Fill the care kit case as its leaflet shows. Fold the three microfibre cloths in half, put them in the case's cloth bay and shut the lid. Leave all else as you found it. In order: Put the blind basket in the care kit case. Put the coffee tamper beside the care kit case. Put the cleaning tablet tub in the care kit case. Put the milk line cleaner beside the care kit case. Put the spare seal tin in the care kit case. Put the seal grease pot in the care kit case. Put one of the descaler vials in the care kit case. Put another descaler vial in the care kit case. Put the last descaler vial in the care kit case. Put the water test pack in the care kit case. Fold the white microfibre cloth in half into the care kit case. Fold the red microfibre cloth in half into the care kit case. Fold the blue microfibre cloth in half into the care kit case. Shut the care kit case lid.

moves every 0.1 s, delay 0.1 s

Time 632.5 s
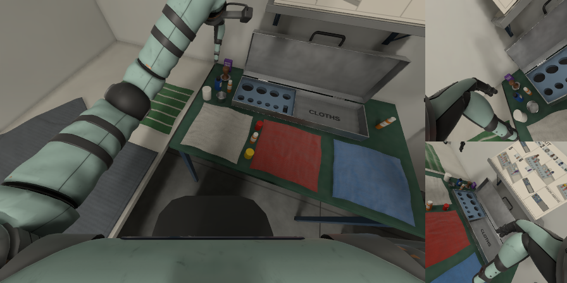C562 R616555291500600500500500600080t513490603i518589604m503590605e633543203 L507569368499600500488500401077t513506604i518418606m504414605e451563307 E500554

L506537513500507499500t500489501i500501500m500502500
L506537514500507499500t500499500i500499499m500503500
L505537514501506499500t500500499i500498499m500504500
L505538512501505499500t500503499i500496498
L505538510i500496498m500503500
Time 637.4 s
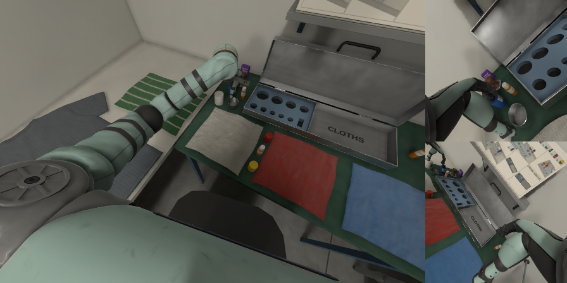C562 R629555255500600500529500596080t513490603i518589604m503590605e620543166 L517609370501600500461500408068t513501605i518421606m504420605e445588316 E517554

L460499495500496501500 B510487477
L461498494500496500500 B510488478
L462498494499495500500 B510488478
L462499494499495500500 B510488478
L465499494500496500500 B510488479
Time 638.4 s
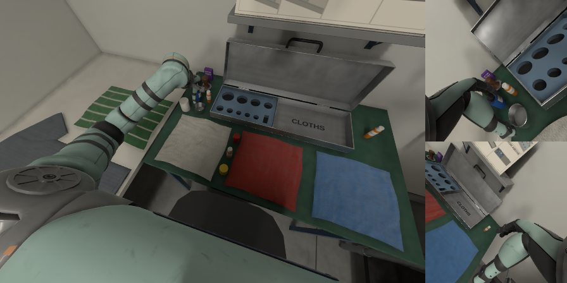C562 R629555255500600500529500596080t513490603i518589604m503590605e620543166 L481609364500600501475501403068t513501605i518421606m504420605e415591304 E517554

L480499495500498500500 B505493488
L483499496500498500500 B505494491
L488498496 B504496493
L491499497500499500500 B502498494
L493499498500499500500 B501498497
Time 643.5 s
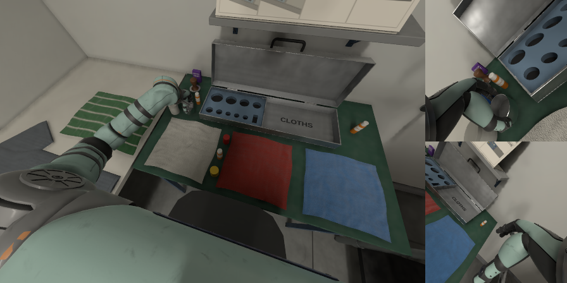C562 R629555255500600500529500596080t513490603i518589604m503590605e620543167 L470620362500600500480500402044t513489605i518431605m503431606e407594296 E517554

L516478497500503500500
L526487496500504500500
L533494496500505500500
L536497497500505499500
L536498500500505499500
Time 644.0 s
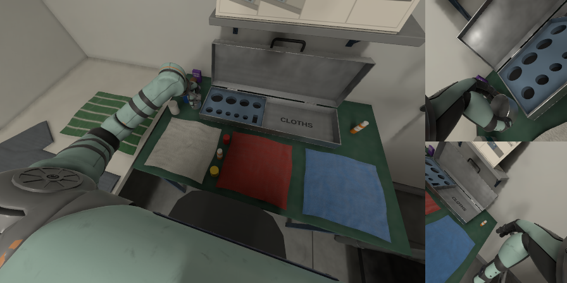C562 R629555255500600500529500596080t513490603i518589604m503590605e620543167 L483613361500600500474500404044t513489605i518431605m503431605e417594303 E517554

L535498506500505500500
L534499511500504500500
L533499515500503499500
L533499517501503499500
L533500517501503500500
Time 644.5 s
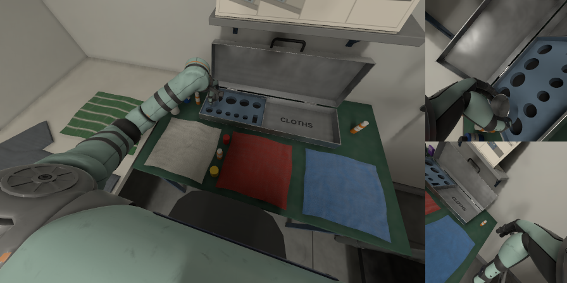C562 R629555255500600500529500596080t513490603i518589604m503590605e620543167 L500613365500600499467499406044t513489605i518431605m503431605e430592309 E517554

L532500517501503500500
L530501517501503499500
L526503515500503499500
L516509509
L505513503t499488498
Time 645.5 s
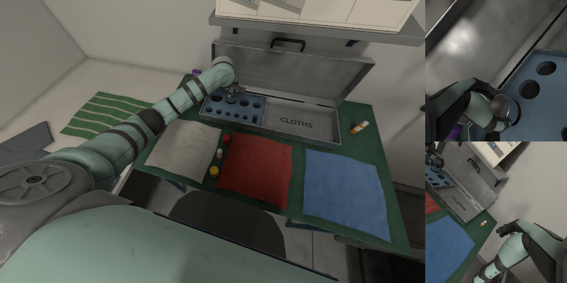C562 R629555255500600500529500596080t513490603i518589604m503590605e620543166 L520620376500600500461500408044t512488604i518431605m503431605e449588314 E517554

hold
L500499499501500501500
L501500499502500502500t501489499m501505499
L500501499
L499502499
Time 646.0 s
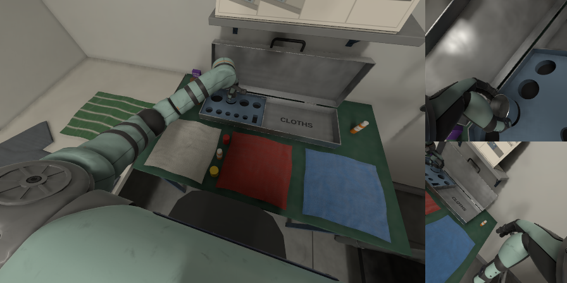C562 R629555255500600500529500596080t513490603i518589604m503590605e620543166 L520621376498600502461501408044t512489604i518431606m504431605e449589314 E517554

L499503499
L499503499
L499503499
L499504499
L498505499
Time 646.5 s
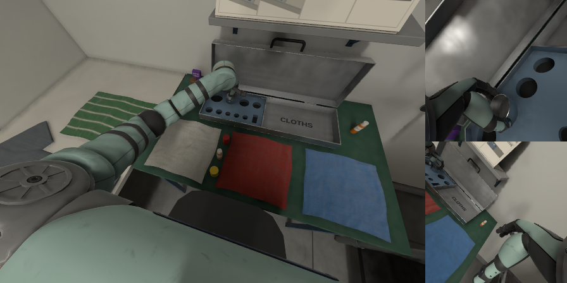C562 R629555255500600500529500596080t513490603i518589604m503590605e620543166 L520624375498600502461501408044t512489604i518431606m504431605e449589313 E517554

L498505499
L499504500
L499502500t502488499i499506499
hold
L499499499
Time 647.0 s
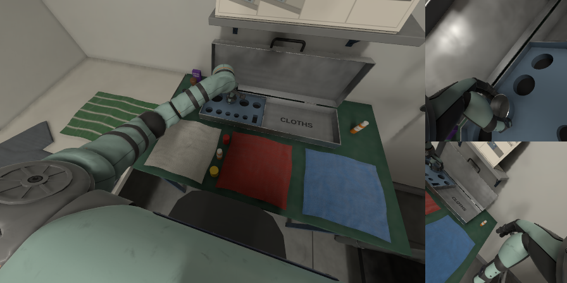C562 R629555255500600500529500596080t513490603i518589604m503590605e620543167 L520626376498600502461501408044t513489604i518431605m504431605e449590313 E517554

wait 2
Lt501491499i499505500m500504499
Lt500497500i500502500m500501500
Lt500501500i500499500m500499500
Lt500501500i500499500m500499500
Lt500502500i500498500m500498500
Lt500502500i500497500m500497500
Lt500506500i500495500m500495500
Li500496500m500496500
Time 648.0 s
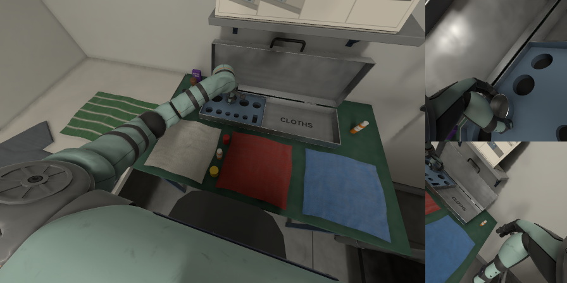C562 R629555255500600500529500596080t513490603i518589604m503590605e620543166 L520626375498600502461501408052t513492605i518427605m504427605e449590313 E517554

Lt500504500i500498500m500498500
hold
Lm500499500
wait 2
L499492500
L498485500
L498477499499500499500
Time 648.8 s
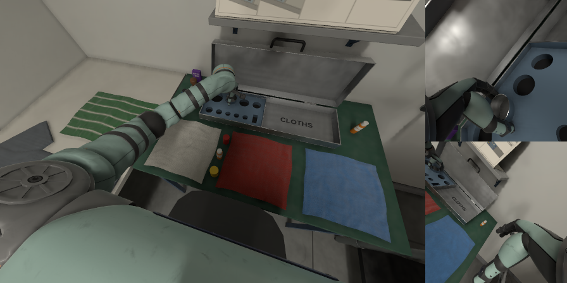C562 R629555255500600500529500596080t513490603i518589604m503590605e620543167 L520625376498600502461501408058t513496605i518425605m504425605e449590313 E517554

L497471499
L491471502499500499500
L483475505499499499500t500499500i500501500
L472484508500498499500m500501500
L464493511500497500500
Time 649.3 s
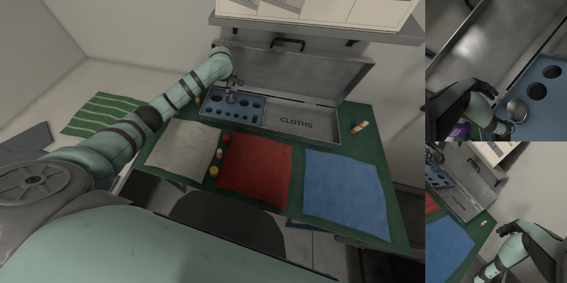C562 R629555255500600500529500596080t513490603i518589604m503590605e620543167 L515611377500600500462500407058t513496605i518426605m504425605e444586316 E517554

L460497512500497500500
L459498512500497500500
L460498512500497500500t500495500i500503500m500501500e475495499
L461498512500497500500t500499500i500501500
L462498514500497500500t500496500i500503500m500502500
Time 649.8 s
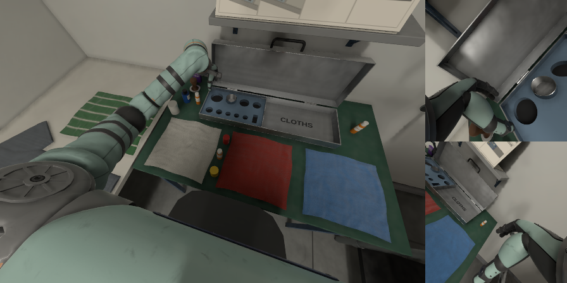C562 R629555255500600500529500596080t513490603i518589604m503590605e620543166 L494610384500600500467500405054t513494605i518427605m504426605e430585315 E517554

L463499518500496500500t500501500i500499500m500501500
L468499524500496500500
L474501528500497500500i500499500
L480505527500497501500
L485509521501497501500
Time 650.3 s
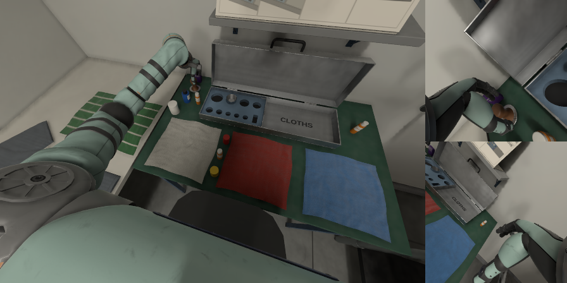C562 R629555255500600500529500596080t513490603i518589604m503590605e620543167 L477611397500600499473499404053t513494605i518427605m504427605e428580316 E517554

L491514511
L496517503
L499513500
L500507499
L499503499
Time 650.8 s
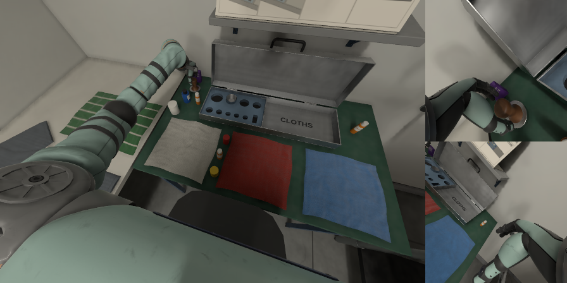C562 R629555255500600500529500596080t513490603i518589604m503590605e620543166 L474618402500600500475500403054t513494605i518427605m504427605e430582316 E517554

hold
hold
hold
L500498499t500499500i500501500
L501498499t500494500i500504500m500502500
Lt500498500i500502500
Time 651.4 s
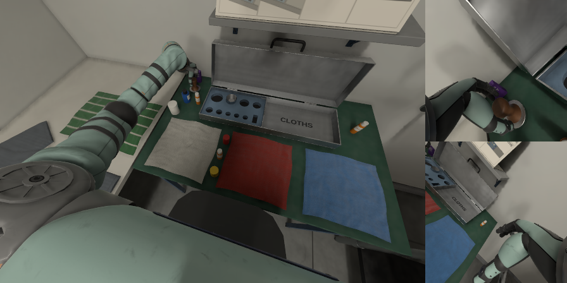C562 R629555255500600500529500596080t513490603i518589604m503590605e620543166 L474619402500600500475500403052t513493605i518428605m504428605e430582316 E517554

Lt500496500i500505500m500505500
Lt500496500i500505500m500505500
Li500505500m500505500
Lt500496500i500505500m500505500
Lt500496500i500505500m500505500
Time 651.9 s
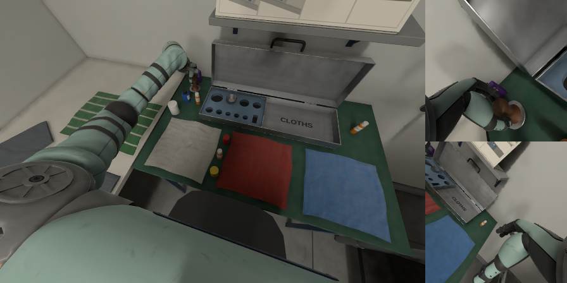C562 R629555255500600500529500596080t513490603i518589604m503590605e620543166 L474619402500600500475500403040t513487605i517435605m504434606e430582316 E517554

Lt500496500i500505500m500505500
Lt500496500i500505500m500505500
Lt500496500i501500500m500506500
Lt500496500i500499500m500500499
Lt500495499i500504499m500502499
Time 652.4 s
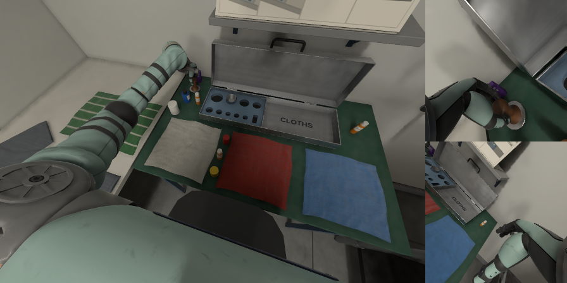C562 R629555255500600500529500596080t513490603i518589604m503590605e620543166 L474619402500600500475500403032t513483605i518438605m504439606e430582316 E517554

Lt500488497i499509498m500504498
Lt501482495i499514497m500508498
Lt501482495
Lt501482495m500508498
Li500512497
hold
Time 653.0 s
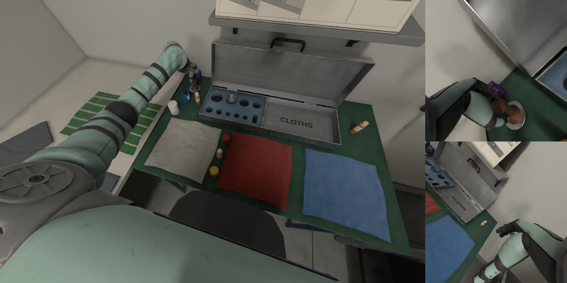C562 R629555255500600500529500596080t513490603i518589604m503590605e620543166 L474619402500600500475500403029t513482604i517440605m503440605e430582316 E517554

hold
L499494499
L499488499
L499481498
L499477495
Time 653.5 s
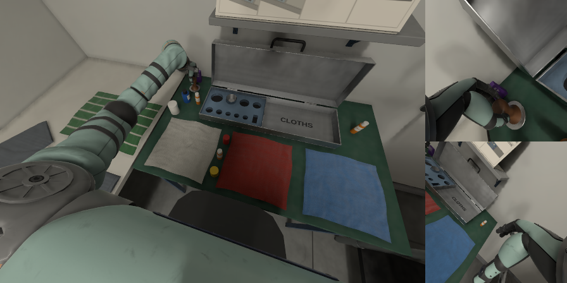C562 R629555255500600500529500596080t513490603i518589604m503590605e620543166 L474617401500600500475500403028t513481604i518441605m503440605e429581316 E517554

L499475489
L500477483
L508484481
L517491482
L524495483
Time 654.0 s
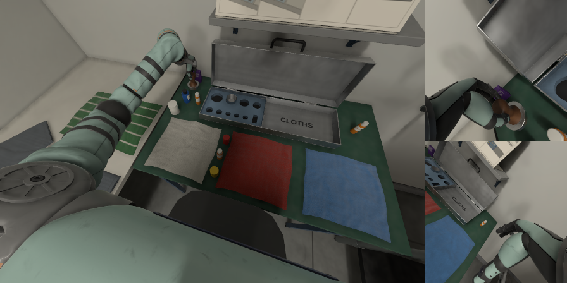C562 R629555255500600500529500596080t513490603i518589604m503590605e620543166 L476607395500600501475501403028t513481604i518441605m503440605e426581315 E517554

L526497484
L527497485
L528497485499502499500
L527497486
L527498487500503500500
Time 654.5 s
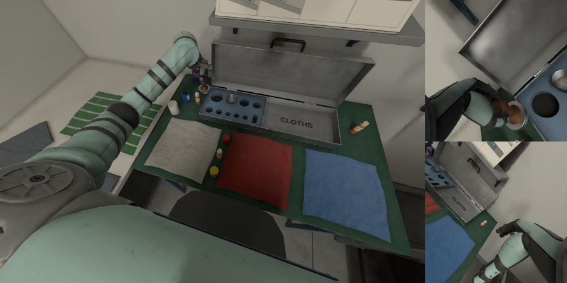C562 R629555255500600500529500596080t513490603i518589604m503590605e620543166 L491607386500600500474500403028t513481604i518441605m503440605e433583316 E517554

L526499488500503500500
L522500489500502500500
L514505492
L505509496
L500509498
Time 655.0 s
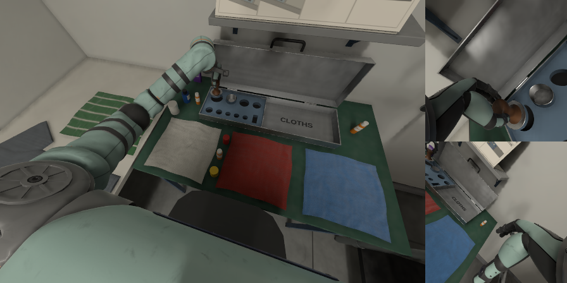C562 R629555255500600500529500596080t513490603i518589604m503590605e620543166 L503609381500600500471500404028t513481604i518441605m503440605e438585315 E517554

L499506499
hold
hold
Lt500482495
hold
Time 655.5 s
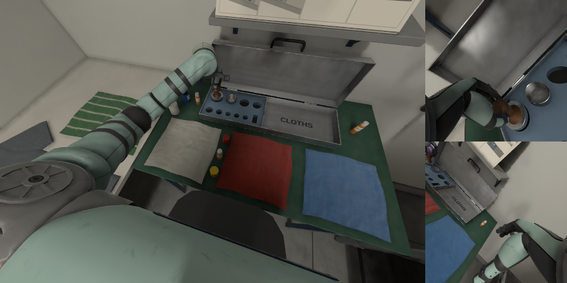C562 R629555255500600500529500596080t513490603i518589604m503590605e620543166 L503612381500600500471500404028t513481604i518441605m503440605e439586315 E517554

hold
L498499500
hold
L499500499
L499500499
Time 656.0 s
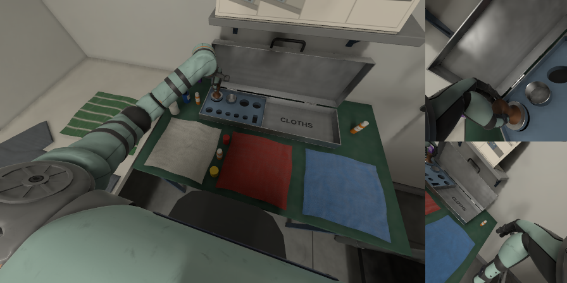C562 R629555255500600500529500596080t513490603i518589604m503590605e620543166 L503612381500600500471500404028t513481604i518441605m503440605e439586315 E517554

L499500499
L499501499
L499503499
L499504499
L499504499
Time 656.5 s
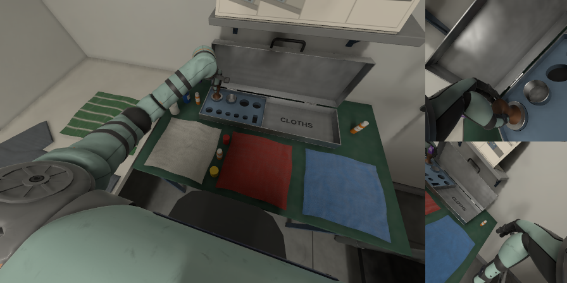C562 R629555255500600500529500596080t513490603i518589604m503590605e620543166 L503615381500600500471500404028t513481604i518441605m503440605e439587314 E517554

L499503499
L499502499
L499502499
hold
hold
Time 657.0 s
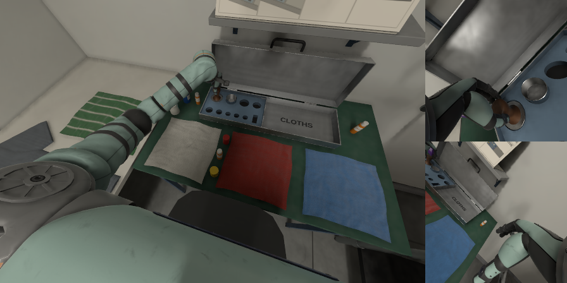C562 R629555255500600500529500596080t513490603i518589604m503590605e620543167 L503617381500600500471500404028t513482604i518441605m503440605e439588314 E517554

hold
L499501501t501486497i499508498m501506498
Lt500495499i500503499m500502499
Lt500501500i500499500m500499500
Li500498500m500498500
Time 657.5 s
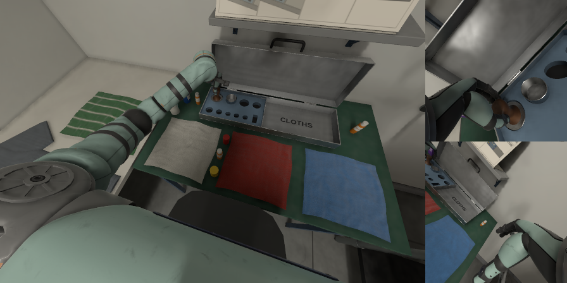C562 R629555255500600500529500596080t513490603i518589604m503590605e620543167 L503618382500600500471500404029t512483604i518441605m503440605e439588314 E517554

L498500499t500501500i500498500m500497500
Lt500501500i500497500m500497500
Lt500505500i500494500m500494500
Lt500509500i500491500m500492500
Lt500507500
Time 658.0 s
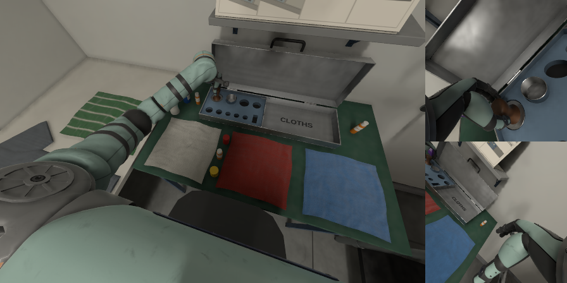C562 R629555255500600500529500596080t513490603i518589604m503590605e620543166 L503618381500600500471500404038t512487604i518436605m503435605e439588314 E517554

hold
hold
hold
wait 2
L499492499
L499486499
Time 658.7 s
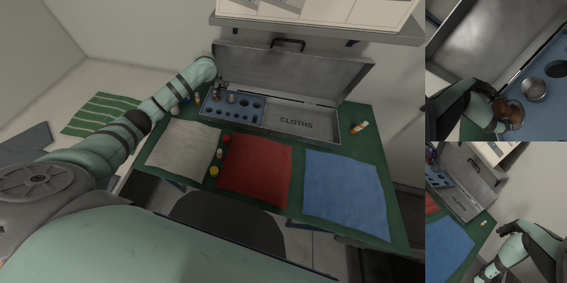C562 R629555255500600500529500596080t513490603i518589604m503590605e620543166 L503618381500600500471500404050t512492604i518430605m503429605e439588314 E517554

L496481498
L492479496t500501500i500498500m500499500
L481485493
L470492490500499500500t500502500m500498500
L465496488500498500500
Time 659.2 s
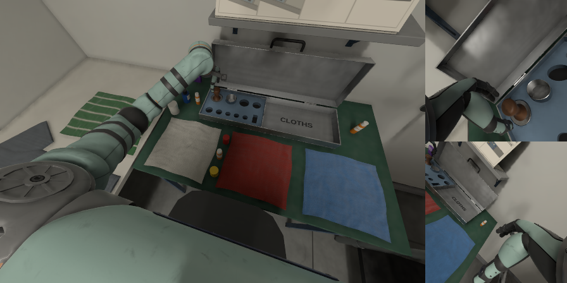C562 R629555255500600500529500596080t513490603i518589604m503590605e620543166 L499610380500600500471500404051t512493604i518429605m503429605e435587314 E517554

L463498488t500502500i500498500m500498500e467501489
L463499488500499500500
L463499488499498500500t500502500i500498500m500498500
L463499488499498500500
L463500488500498500500
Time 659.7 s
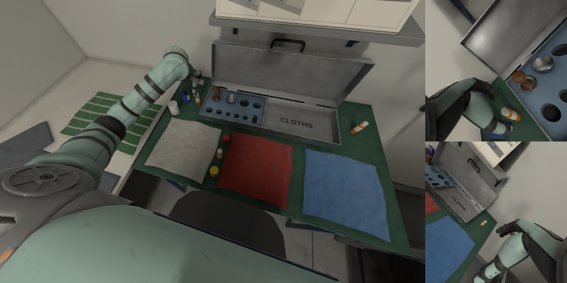C562 R629555255500600500529500596080t513490603i518589604m503590605e620543167 L478609373500600500474500403056t512495604i518426605m503426605e414588306 E517554

L463502488500498500500
L463504489500498500500
L464506489499497500500
L466508489499497500500
L473513492500498501500
